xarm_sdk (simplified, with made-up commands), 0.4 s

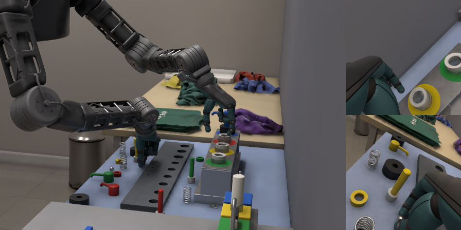R 336 64 15, -12 2 -99, 13 99 0, 0, tips 15 37 125, 16 60 125, 7 44 73, -10 40 64. L 584 -10 164, -2 4 -100, -98 20 3, 32, tips 15 -14 125, 15 -79 125, 7 -44 73, -10 -40 65. Base. Camera 712 -1510 559, -17 96 -23, 98 19 4
right.set_servo_cartesian([335.8, 63.6, 14.9, 179.9, -7.0, 172.5])
right.set_gripper_position(4)
right.move_thumb(15.0, 36.5, 124.5)
right.move_index(15.8, 59.9, 125.2)
right.move_middle(6.5, 44.0, 72.7)
right.move_ring(-9.9, 40.3, 64.4)
left.set_servo_cartesian([583.8, -10.0, 164.0, 178.3, 1.9, -101.9])
left.set_gripper_position(286)
left.move_thumb(15.0, -14.2, 124.6)
left.move_index(15.0, -79.2, 125.4)
left.move_middle(6.6, -43.7, 73.1)
left.move_ring(-10.2, -40.4, 65.1)
base.move(0.0, 0.0, 0.0)

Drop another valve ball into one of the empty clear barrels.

right.set_servo_cartesian([336.9, 63.4, 21.8, 179.8, -7.0, 172.0])
right.set_gripper_position(0)
right.move_thumb(16.0, 47.9, 120.8)
right.move_index(17.8, 48.9, 121.2)
right.move_middle(6.6, 44.0, 68.5)
right.move_ring(-9.9, 40.3, 60.2)
left.set_servo_cartesian([547.1, 41.1, 182.6, 179.1, 1.3, -118.5])
left.move_thumb(14.6, -14.5, 124.6)
left.move_index(15.0, -80.1, 125.4)
left.move_middle(6.6, -43.9, 74.1)
left.move_ring(-10.1, -40.4, 65.5)
base.move(0.0, -0.1, 0.0)
